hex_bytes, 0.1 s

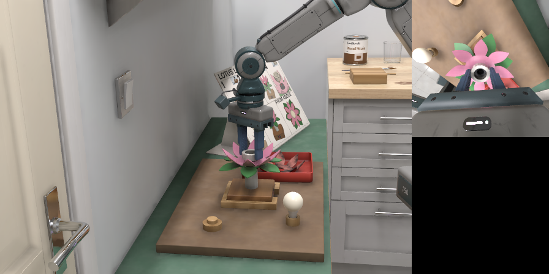R 93 489 1366, 0 100 0, -67 0 74, 42. Camera 634, -1 31 95, 100 4 0

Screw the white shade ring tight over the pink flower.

7FE7FE8047FE7FE9CAAE6
